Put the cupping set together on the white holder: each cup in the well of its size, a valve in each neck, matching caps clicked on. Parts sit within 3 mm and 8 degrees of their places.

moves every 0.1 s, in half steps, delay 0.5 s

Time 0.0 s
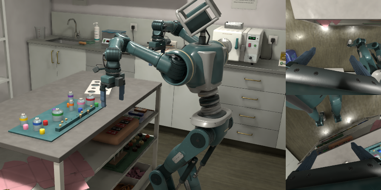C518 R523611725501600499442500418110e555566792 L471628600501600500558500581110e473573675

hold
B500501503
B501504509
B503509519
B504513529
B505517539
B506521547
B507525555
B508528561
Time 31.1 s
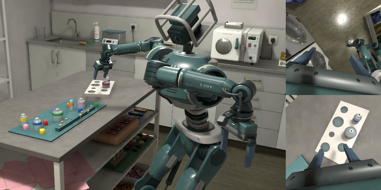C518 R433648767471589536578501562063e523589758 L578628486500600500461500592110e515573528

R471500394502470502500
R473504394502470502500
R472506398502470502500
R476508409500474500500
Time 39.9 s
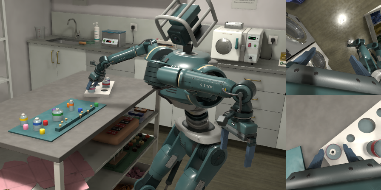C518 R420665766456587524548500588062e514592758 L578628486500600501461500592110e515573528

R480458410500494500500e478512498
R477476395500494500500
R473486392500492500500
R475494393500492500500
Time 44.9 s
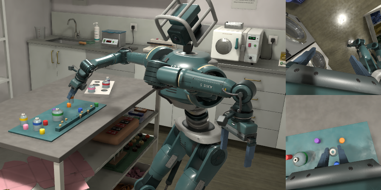C518 R404655690453587515531500595026e476604741 L578628486500600501461500592110e515573528

R528476604500508500500
R529486610500508500500
R529492610500506500500
R528498612500506500500e578482529
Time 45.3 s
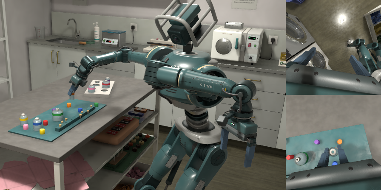C518 R405650694453587516531500595026e479602743 L578628486500600501461500592110e515573528

R530500612500508500500e575490522
R528500612500508500500e566486515
R528500612500508500500e565486513
R531502610500506500500
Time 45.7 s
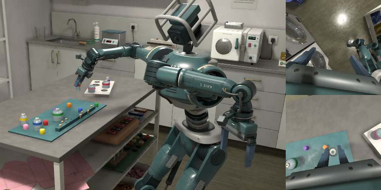C518 R410644715453587518536500593026e494597752 L578628486500600501461500592110e515573528

R531506610500506500500
R529512606500508498500
R527516598500508500500
R523522585502506500500
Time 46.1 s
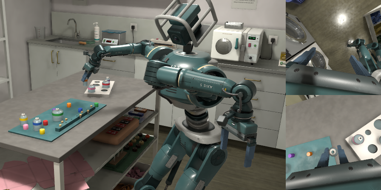C518 R416644739454587520541501591026e510593757 L578628486500600501461500592110e515573528

R519528572
R514534553500502500500e504510501
R510540536500502500500
R505542519
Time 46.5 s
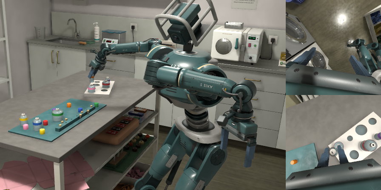C518 R422645763455587522545501589026e521591759 L578628486500600501461500592110e515572528

R503542509
R500532502
R500518500
hold
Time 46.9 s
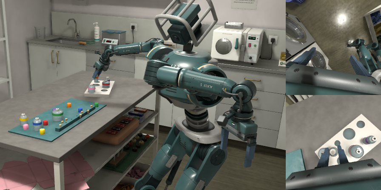C518 R426651778456587524548501588026e524591759 L578628486500600501461500592110e515573528

R500504500
hold
hold
hold
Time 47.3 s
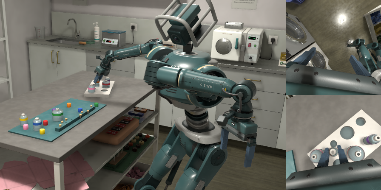C518 R427659781456587524549500587026e523592759 L578628486500600501461500592110e515573528

R482502509
R465504519
R465506517
R478506513
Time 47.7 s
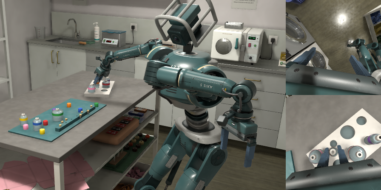C518 R427660781456587524549500587026e522592759 L578628486500600501461500592110e515573528

R491508507
R498512502
R500514500
R500514500
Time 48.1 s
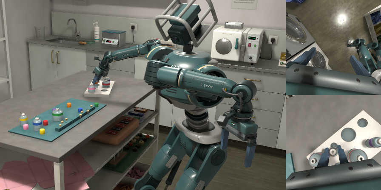C518 R423661783456587524549500587026e518593759 L578628486500600501461500592110e515573528

R500510500
R502506500
hold
R500502500
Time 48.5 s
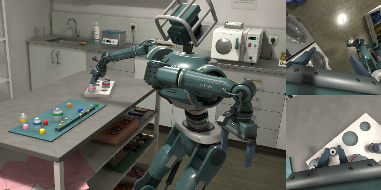C518 R420663785456586524549500587026e515594758 L578628486500600501461500592110e515573528

R500502500
hold
R500502500500500500515
hold
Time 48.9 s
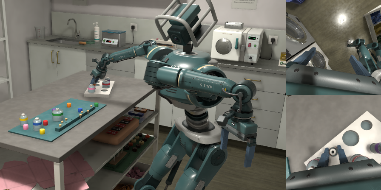C518 R420665785456587524549500587026e514594758 L578628486500600501461500592110e515573528

hold
hold
hold
hold
R500482500
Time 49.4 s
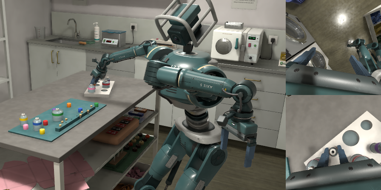C518 R420665785456586524549500587032e514594758 L578628486500600501461500592110e515573528

R500462498
R499442484e516502503
R492432462500496500532
R483440432498492500500
R479460405500490500500
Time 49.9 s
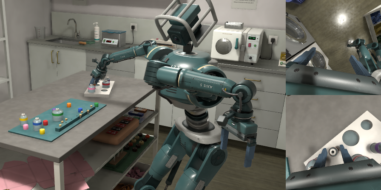C518 R420665785456587524549500587041e514594758 L578628486500600501461500592110e515573528

R475478391500490500500
R474488386500490500500
R474494386500488500500
R474498386500488500500
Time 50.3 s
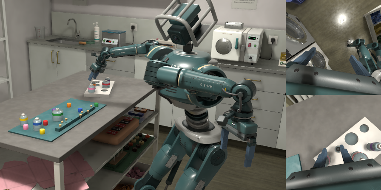C518 R419652779455586523547500588046e517594758 L578628486500600500461500592110e515573528

R474500386498488500500
R474500386498488500500
R474500386500488500500
R476500385500488500500
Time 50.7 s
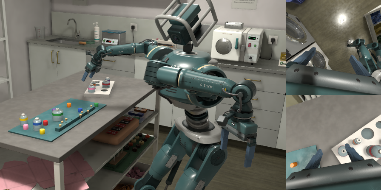C518 R414648756454586520540500592073e514593758 L578628486500600500461500592110e515573528

R476500385500488500500
R474500386500488500500
R474500386500488500500
R476500387500488500500
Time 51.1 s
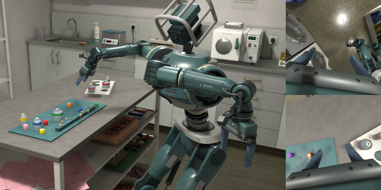C518 R409647732452587516532500595073e504595756 L578628486500600500461500592110e515573528

R476500385500488500500e427514450
R476500387498488500500e428506444
R474502386500488502500e433512438
R476504389500488500500e436516433
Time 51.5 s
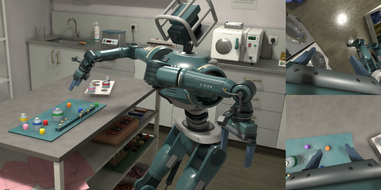C518 R404647707451587512523500597073e490598750 L578628486500600500461500592110e515573528

R480508397500490500500e444510434
R482510412500490500500
R485512429500492500500
R489516443500494500500
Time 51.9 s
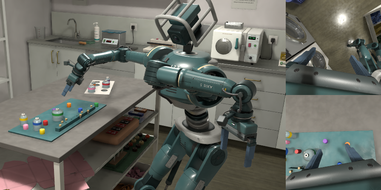C518 R399648683451587507514500599073e474601740 L578629486500600501461500592110e515573528

R492520462
R496520477498498502500
R497518491
R500514498500498500500
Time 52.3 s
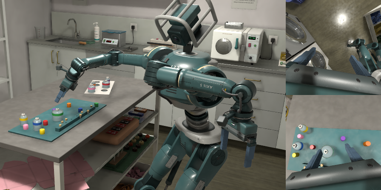C518 R394649662450587504507500600073e462604725 L578628486500600501461500592110e515573528

R500508500
R500504500
hold
hold
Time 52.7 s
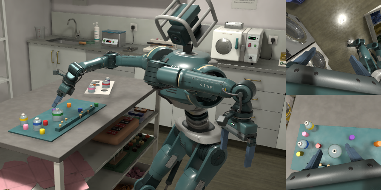C518 R393653655450586502505500600073e458606719 L578628486500600501461500592110e515573528

hold
R500522502
R499544504
R500552502
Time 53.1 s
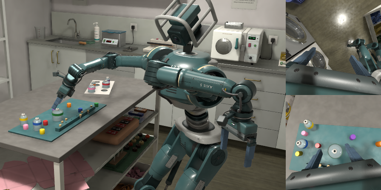C518 R393655654450587502504500600073e458607718 L578628486500600501461500592110e515573528

R500544500
R500528500
R500514500
hold
hold
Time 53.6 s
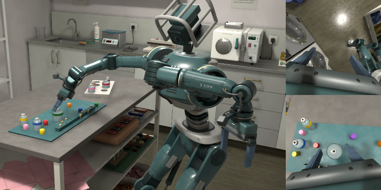C518 R393659655450587502504500600073e458609719 L578628486500600501461500592110e515573528

R500500500500500500470
hold
hold
hold
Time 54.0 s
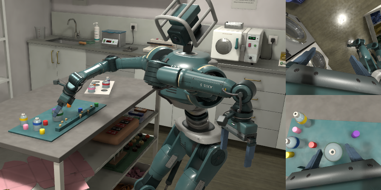C518 R393666655450587502504500600073e458611718 L578628486500600501461500592110e515573528

hold
hold
R500498500
R500486500
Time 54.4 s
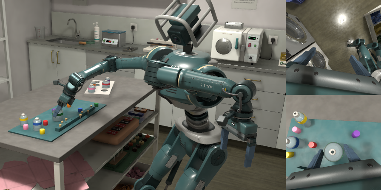C518 R393666655450587502504500600061e458611718 L578628486500600501461500592110e515573528

R500470500
R500452500
R500444500
R500462500
hold
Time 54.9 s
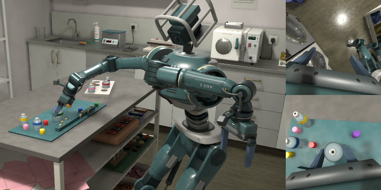C518 R393666655450587502504500600056e458611718 L578628486500600501461500592110e515573528

hold
hold
R501484506500502500500
R503470517
